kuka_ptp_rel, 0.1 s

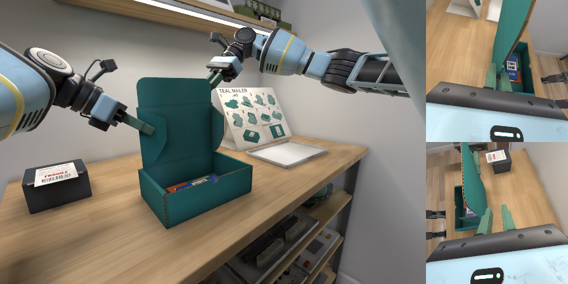R joints 124 41 -72 67 120 -79 -58, 646 -206 1082, 16 71 -69, 99 -11 12, 20. L joints 109 20 -65 63 118 -76 -62, 615 5 992, -14 -81 -57, -99 17 -1, 6. Torso joints 365. Base. Camera 166 203 1086, 71 -65 -26, -68 -73 -1

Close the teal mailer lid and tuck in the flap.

R: PTP_REL {A1 1.49, A2 -2.29, A3 -1.44, A4 0.00, A5 -0.36, A6 1.46, A7 2.13}
L: PTP_REL {A1 0.05, A2 0.04, A3 0.01, A4 0.07, A5 0.02, A6 -0.01, A7 0.05}
L: GRIP(0.0)
